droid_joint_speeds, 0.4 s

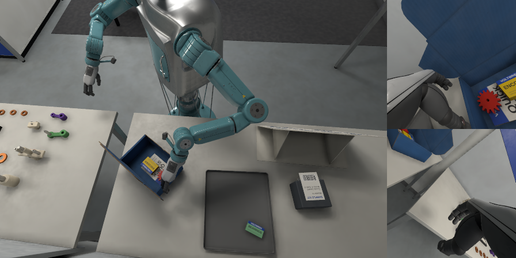R joints 58 38 -68 119 31 -73 29, 474 -101 957, 19 -16 -97, 76 65 5, 52, tips 15 13 124, 22 80 125, 4 80 126. L joints -38 56 34 125 32 -66 54, 347 510 934, 6 1 -100, -82 -56 -5, 90, tips 15 5 124, 21 -100 126, 4 -99 125. Torso joints 353. Base. Camera 332 747 1791, -19 -40 -90, -86 51 -5

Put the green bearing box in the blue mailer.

[0.00, 0.00, 0.00, 0.00, 0.00, 0.00, 0.00, 0.46, 0.000, 0.000, 0.000, 0.000, 0.000, 0.000, 0.000, 0.000, 0.000, -0.08, -0.24, 0.29, -0.17, -0.10, -0.07, 0.15, 0.05, 0.000, 0.000, 0.000, 0.000, 0.000, 0.000, 0.000, 0.000, 0.000, 0.001, 0.000, 0.000, 0.000]
